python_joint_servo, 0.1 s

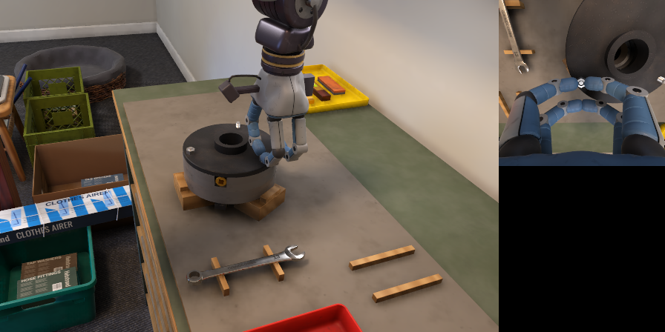R joints -15 28 92 0 61 -76, 873 151 106, -1 0 -100, -2 100 0, 7, tips 18 -12 131, 18 11 131, -18 6 130, -18 -6 130. Torso joints 293. Base. Camera 617 -377 483, 31 77 -56, 94 -35 4
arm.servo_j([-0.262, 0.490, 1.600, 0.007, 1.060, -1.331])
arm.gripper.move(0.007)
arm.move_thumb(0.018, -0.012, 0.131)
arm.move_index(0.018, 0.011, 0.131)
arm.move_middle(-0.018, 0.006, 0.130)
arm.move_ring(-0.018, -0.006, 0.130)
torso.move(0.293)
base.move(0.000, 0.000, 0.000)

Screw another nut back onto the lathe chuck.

arm.servo_j([-0.259, 0.488, 1.605, 0.008, 1.056, -1.217])
arm.gripper.move(0.000)
arm.move_thumb(0.019, -0.006, 0.128)
arm.move_index(0.018, 0.002, 0.126)
arm.move_middle(-0.018, -0.002, 0.126)
arm.move_ring(-0.018, 0.001, 0.125)
